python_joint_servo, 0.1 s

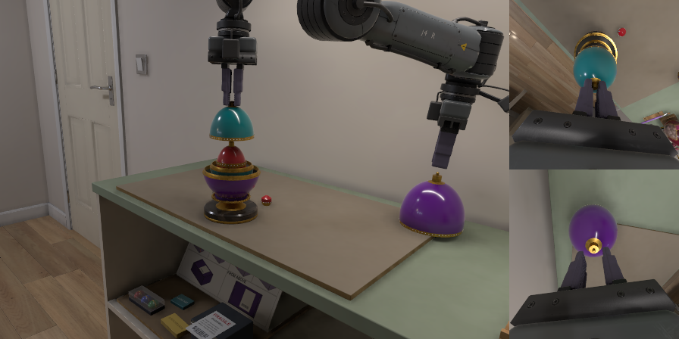R joints 20 2 16 65 -48 -89 -88, 505 -282 153, -6 9 -99, -86 -50 0, 30. L joints 73 5 -116 122 -69 -27 74, 177 0 263, -7 -8 -99, 76 -64 0, 11. Torso joints 786. Base. Camera -273 -695 335, 57 78 -26, 81 -59 2
right.servo_j([0.343, 0.042, 0.279, 1.136, -0.834, -1.548, -1.539])
right.gripper.move(0.030)
left.servo_j([1.274, 0.083, -2.027, 2.131, -1.203, -0.475, 1.297])
left.gripper.move(0.011)
torso.move(0.786)
base.move(0.000, 0.000, 0.000)

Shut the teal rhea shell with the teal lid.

right.servo_j([0.341, 0.042, 0.278, 1.139, -0.835, -1.548, -1.539])
left.servo_j([1.263, 0.085, -2.036, 2.117, -1.192, -0.485, 1.280])
left.gripper.move(0.009)
